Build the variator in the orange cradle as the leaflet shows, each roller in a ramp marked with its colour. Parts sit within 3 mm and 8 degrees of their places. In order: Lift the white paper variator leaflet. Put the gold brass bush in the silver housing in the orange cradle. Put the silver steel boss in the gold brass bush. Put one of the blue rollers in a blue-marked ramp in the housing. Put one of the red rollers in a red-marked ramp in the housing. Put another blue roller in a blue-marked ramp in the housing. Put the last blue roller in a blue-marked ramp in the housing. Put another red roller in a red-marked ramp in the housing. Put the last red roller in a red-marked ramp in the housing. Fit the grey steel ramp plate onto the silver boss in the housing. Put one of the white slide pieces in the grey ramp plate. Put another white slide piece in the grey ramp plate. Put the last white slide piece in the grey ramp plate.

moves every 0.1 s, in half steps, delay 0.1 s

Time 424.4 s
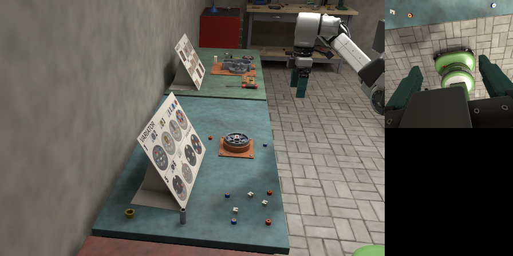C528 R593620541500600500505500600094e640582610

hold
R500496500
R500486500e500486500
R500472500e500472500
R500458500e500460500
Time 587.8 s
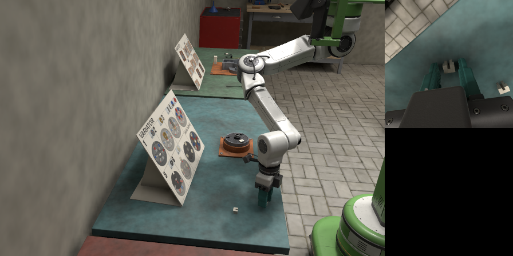C528 R563703488500600500445500417032e554608566

hold
hold
hold
hold
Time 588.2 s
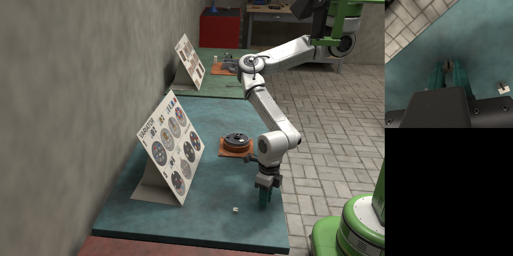C528 R563703488500600500445500417017e554608566

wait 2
R500484500
R499466504500504500500
R495436524500518500500e482456531
R491414546500534500500e475444554
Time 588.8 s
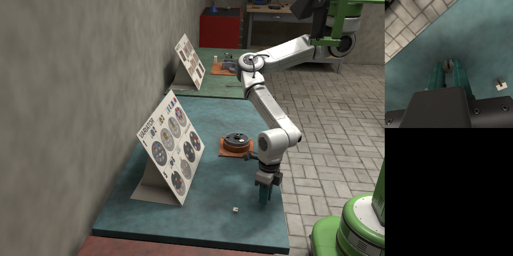C528 R563700489500600500444500417017e553607567

R481408576500556500500e472444584
R475422601501576498500e476452609
R471450618501588498500
R473476622501592498500
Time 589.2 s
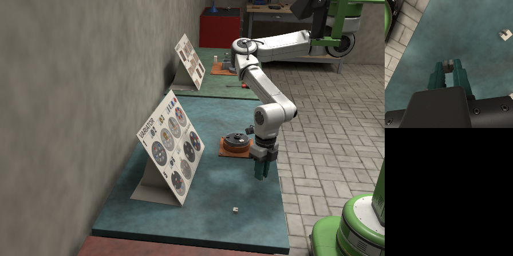C528 R559682503500600499417499444017e548595584

R471492623501592498500
R471498623501592498500e515500624
R471500623503594500500
R471500623502594501500
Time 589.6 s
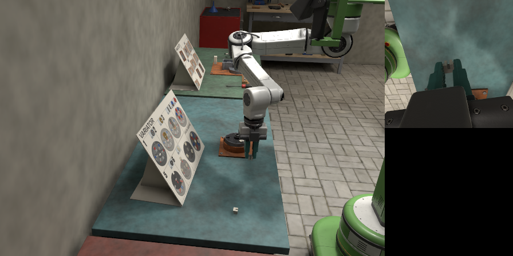C528 R553679529500600499400500507017e549595611

R471500623500592500500
R471500623500592500500e553508617
R470500620501592498500e557502607
R470500620500592500500e563502599
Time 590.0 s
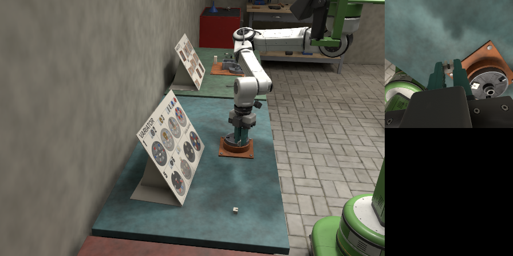C528 R547679555500600500427500568017e558597637

R471504618500590500500e568508593
R473510612502586501500e566510579
R477524590503568500500e554522555
R485536564500548500500e541528536
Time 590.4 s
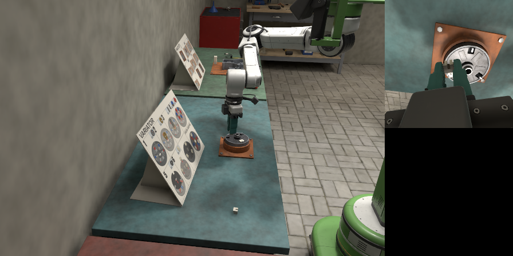C528 R541680577500600499477501597017e571598657

R493536532500526500500
R496526512
hold
R500504500
